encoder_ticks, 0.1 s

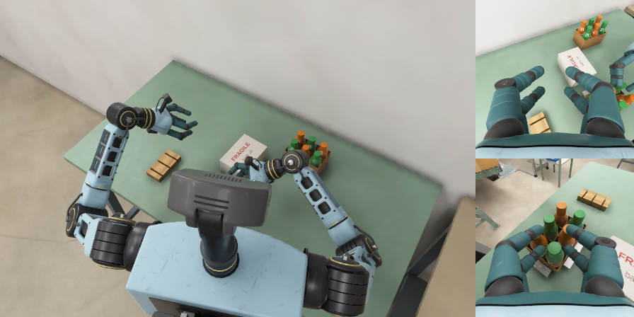R joints 33 20 -42 99 -94 75 -146, 409 69 122, -20 83 -53, 97 23 0, 32, tips 19 -24 131, 19 24 131, -19 23 131, -19 -24 131. L joints 22 41 0 110 -103 79 -117, 544 234 228, 53 -62 -58, -76 -65 0, 30, tips 19 23 131, 19 -23 131, -19 -24 131, -19 24 131. Torso joints 743. Base. Camera -200 -96 1141, 57 13 -81, 20 -98 -2
2425,2279,1565,3172,978,2900,392,32,19,-24,131,19,24,131,-19,23,131,-19,-24,131,2301,2520,2053,3297,873,2944,714,30,19,23,131,19,-23,131,-19,-24,131,-19,24,131,743,0,0,2048

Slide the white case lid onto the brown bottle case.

2439,2279,1569,3183,982,2909,412,31,19,-23,131,19,24,131,-19,24,131,-19,-24,131,2313,2503,1971,3349,760,2931,849,30,19,23,131,19,-23,131,-19,-24,131,-19,24,131,743,0,0,2048
